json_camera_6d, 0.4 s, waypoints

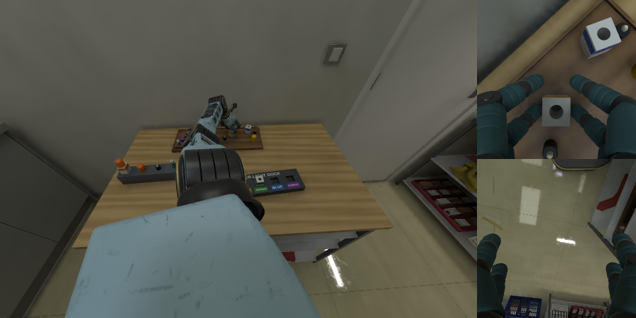R 396 349 146, 0 68 73, -27 -71 65, 112, tips 19 -66 131, 19 66 131, -19 66 131, -19 -66 131. L -29 -182 933, 31 34 89, 75 48 -44, 26, tips 19 21 131, 19 -21 131, -19 -23 132, -19 22 132. Base. Head 74 47. Camera 618, 0 -68 -74
{"right": {"position": [0.396, 0.349, 0.146], "rotation": [-0.962, 0.199, -0.185, -0.272, -0.707, 0.653], "gripper": 0.112, "thumb": [0.019, -0.066, 0.131], "index": [0.019, 0.066, 0.131], "middle": [-0.019, 0.066, 0.131], "ring": [-0.019, -0.066, 0.131]}, "left": {"position": [-0.029, -0.182, 0.933], "rotation": [0.580, -0.808, 0.108, 0.755, 0.482, -0.444], "gripper": 0.026, "thumb": [0.019, 0.021, 0.131], "index": [0.019, -0.021, 0.131], "middle": [-0.019, -0.023, 0.132], "ring": [-0.019, 0.022, 0.132]}, "base": [0.000, 0.000, 0.000], "head": [1.295, 0.825]}

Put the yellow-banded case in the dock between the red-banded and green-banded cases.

{"right": {"position": [0.396, 0.349, 0.146], "rotation": [-0.962, 0.200, -0.185, -0.272, -0.707, 0.653], "gripper": 0.112, "thumb": [0.019, -0.066, 0.131], "index": [0.019, 0.066, 0.131], "middle": [-0.019, 0.066, 0.131], "ring": [-0.019, -0.066, 0.131]}, "left": {"position": [-0.023, -0.187, 0.888], "rotation": [0.614, -0.784, 0.089, 0.719, 0.510, -0.471], "gripper": 0.026, "thumb": [0.019, 0.021, 0.131], "index": [0.019, -0.021, 0.131], "middle": [-0.019, -0.019, 0.131], "ring": [-0.019, 0.019, 0.131]}, "base": [0.000, 0.000, 0.000], "head": [1.292, 0.824]}
